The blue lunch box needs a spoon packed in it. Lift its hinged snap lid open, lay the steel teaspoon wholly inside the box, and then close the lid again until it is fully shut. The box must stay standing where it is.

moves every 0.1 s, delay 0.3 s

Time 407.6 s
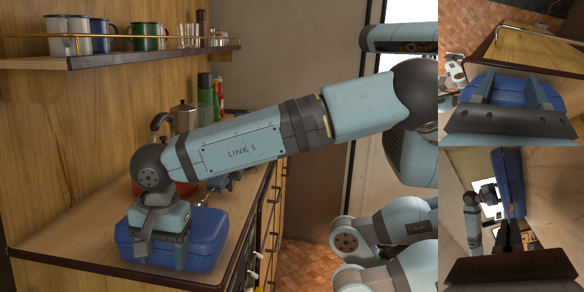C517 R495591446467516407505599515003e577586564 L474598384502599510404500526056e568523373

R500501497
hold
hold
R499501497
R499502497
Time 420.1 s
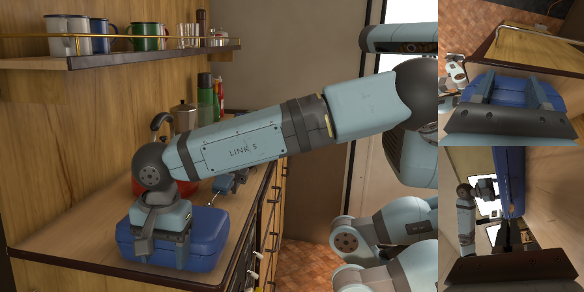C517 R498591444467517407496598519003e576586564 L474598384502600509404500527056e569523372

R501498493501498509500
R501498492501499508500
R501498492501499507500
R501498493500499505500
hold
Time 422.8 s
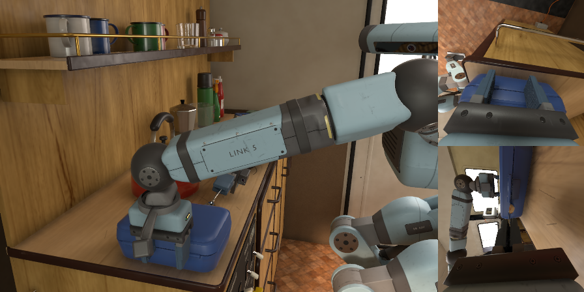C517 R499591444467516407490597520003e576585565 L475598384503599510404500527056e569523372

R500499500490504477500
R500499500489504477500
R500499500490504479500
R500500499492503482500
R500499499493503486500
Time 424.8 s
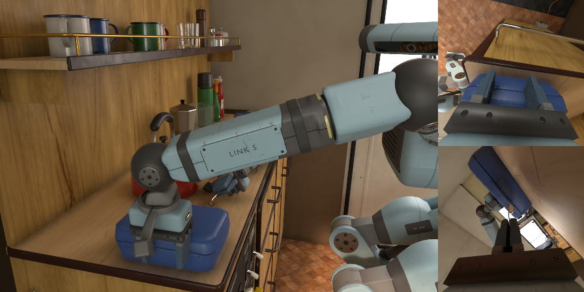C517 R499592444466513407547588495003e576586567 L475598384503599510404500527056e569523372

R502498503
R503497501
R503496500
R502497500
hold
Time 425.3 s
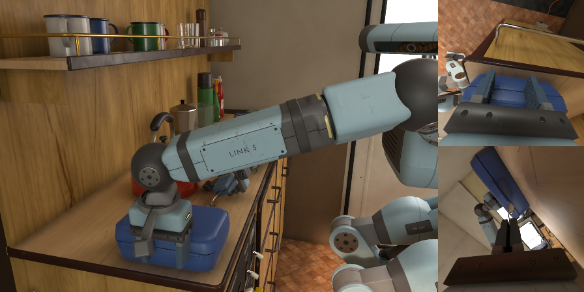C517 R500593446466512407543590496003e576586569 L475598384503599510404500527056e569523372

hold
R500500499
R499500498
R498500496
R497501496
R497501497
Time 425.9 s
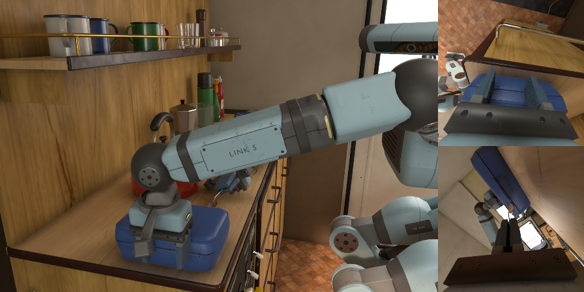C517 R500592446466512407543590496003e575585569 L475598384503599510404500527056e569523372

R497500498
R496500500
R496500501
R497500501
R497500500
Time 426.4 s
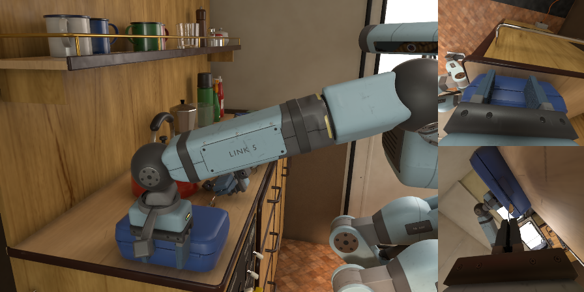C517 R499592444466512407543590496003e576586566 L475598384502599510404500527056e569523372

R497500499 L501500501
R498500498 L501500502
R499500497 L501500503
R499500496
hold
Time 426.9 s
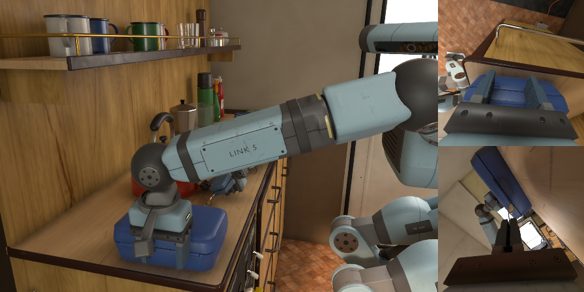C517 R497592445466512407543590496003e576587565 L475598384502599510404499526056e569523372

hold
R499500497498501496500
R500500497497502492500 L501500502
R501500498496503488500 L501500501
R501500499495503487500
R500500500496502490500 L500500500
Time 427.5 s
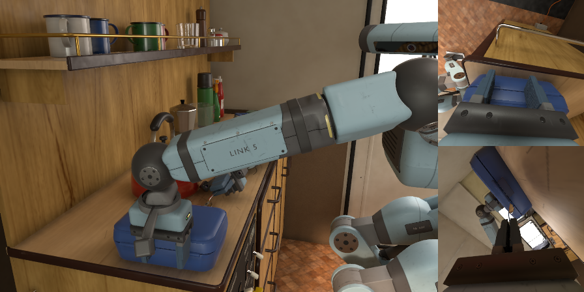C517 R497592445466512407549587494003e576586565 L475598384502599510403499526056e569523372

R499500501497501493500
R497500501
R497500500
L501500501
R499500498 L501500502
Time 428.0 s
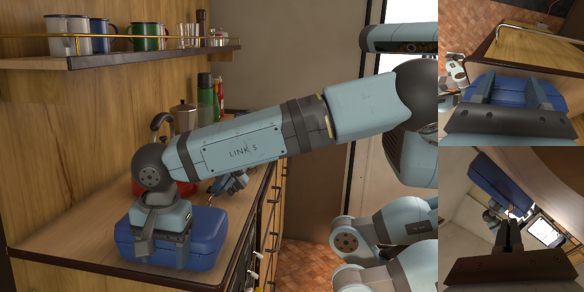C517 R497592445465512407562577487003e576585566 L475598384502599510404500527056e569523372

R499500497 L501500503
R499500496
hold
hold
R500500496 L501500504
R500500495
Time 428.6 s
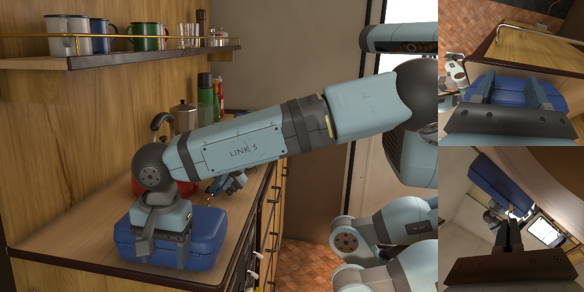C517 R496592445466513407562577488003e576585565 L475598384502599510403499526056e569523372

R499499494 L502500505
R499499493 L502500506
R499499493501501503500
R499500492502500506500 L502500507
R499500492503499510500
R499500492504499514500
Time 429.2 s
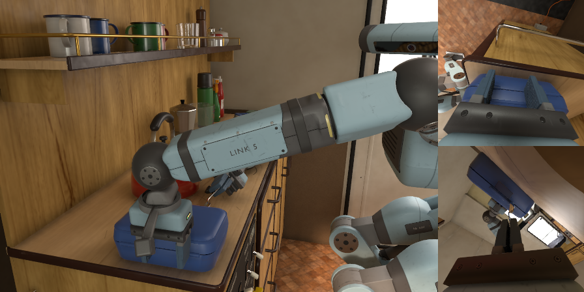C517 R497592445466513407562578488003e576585565 L475598384502600509403499525056e569523372

R499500492505499515500
R499499492505499515500
R499499492505498515500
R499499492505498515500
R500499492505498516500e501498492
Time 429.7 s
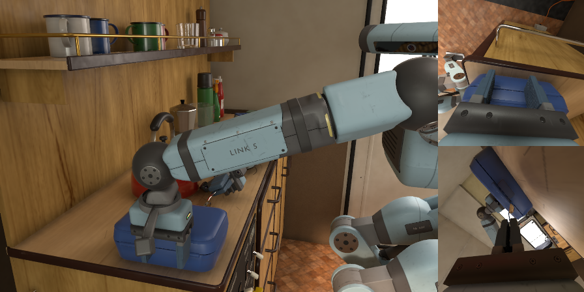C517 R496592445467513407545589497003e577586564 L475598384502600509403499526056e569522372

R500499492505498516500
R500499492505498516500
R500498492505498515500
R500498492504499513500e501499491
R500498491503499511500e502499491 L502500507502501499500
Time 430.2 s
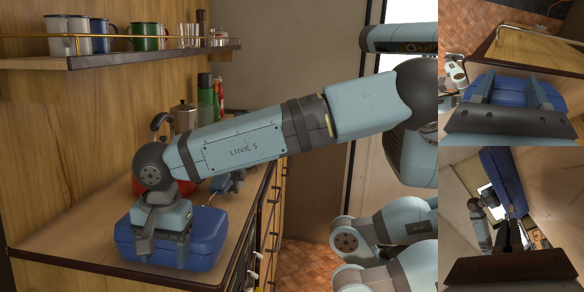C517 R496592445468514406518598509003e577586564 L475598384502600509403499526056e569523372

R500498492501499507500e502501490
hold
hold
hold
R500499492499500503500
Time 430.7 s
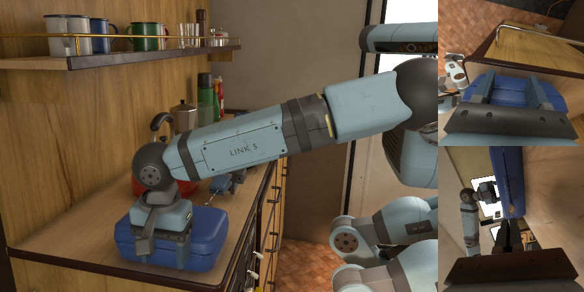C517 R496592445468515406501599516003e576585564 L475598384502600509403499526056e569523372

R500499492500500505500
R501498492501500505500 L502500508
R500498492501500506500
R500498491501500506500
R500499491500500505500 L502500508
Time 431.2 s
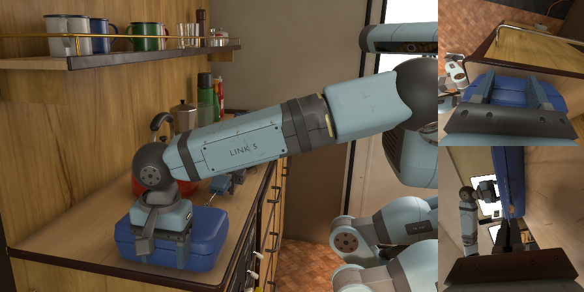C517 R496592445468515407496598517003e576586564 L475598384502600509404499526056e569523372

hold
hold
R501498491499500501500
hold
hold
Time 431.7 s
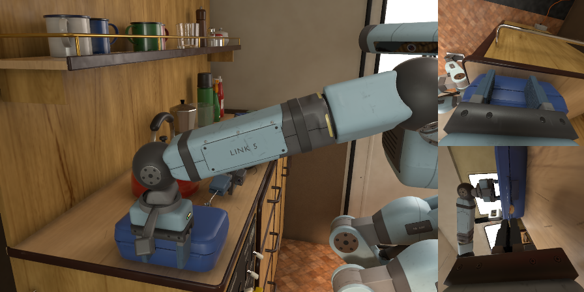C517 R496592445467515407491598519004e577586564 L475598384502600509404500526056e569522372

R501498493500499502500
R501498493500499503500e500498492
R501499492500499504500e501499492
R501499492500499505500 Le500497502
R501499493500499504500
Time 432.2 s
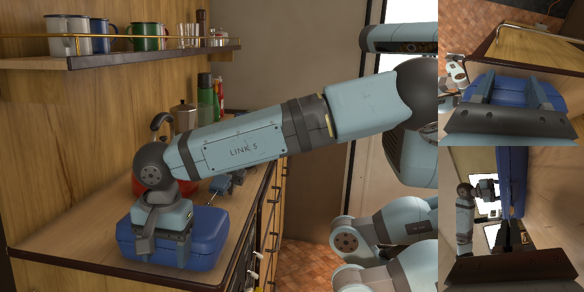C517 R496592444467515407489597520004e576585564 L475598385502600509404500527056e569522372

R502498493500499504500
R502499492500499503500
hold
hold
R501499493500499502500
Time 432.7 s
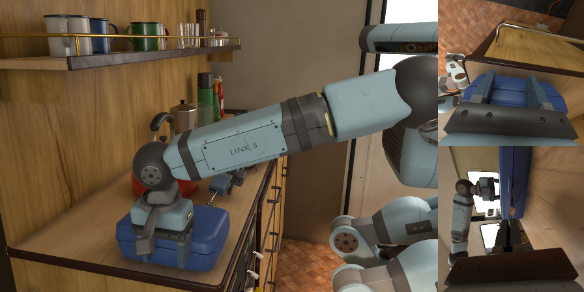C517 R496592444467515407483596522004e576585564 L475598385502600509404500527056e569522373

R501499493500498504500
R501499493500498504500
R502499492500499504500 L501500507
R502498492501499504500
R502498492500499504500
hold
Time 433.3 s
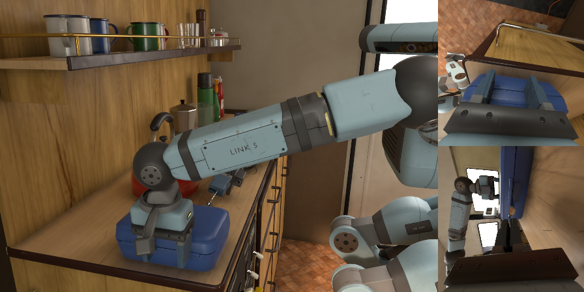C517 R496592444468515407478595523004e576585563 L475598385502600509404500527056e569522373

R501499493499499502500
hold
hold
R502499492499499501500
R502499493500499503500
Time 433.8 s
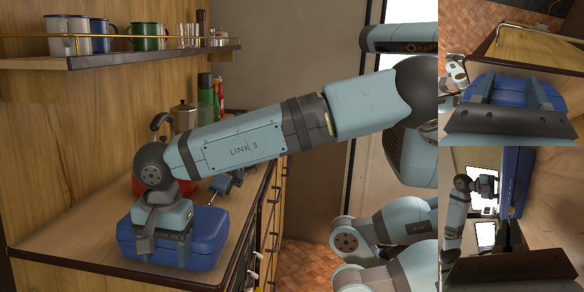C517 R496592444467516407474593525004e576586563 L475598385502600509404500527056e569522373

hold
R502498493500499502500
hold
hold
hold
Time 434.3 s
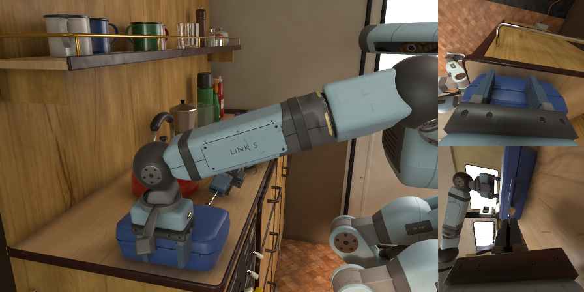C517 R496592444467516407472592526004e576585564 L475598385502600509404500527056e569522373

R502499494 L501500506
R502499495 L501500505
R503499497 L501500503
R503499499 L500500502
R503499501 L500500501
R503499502498500499500 L500500500
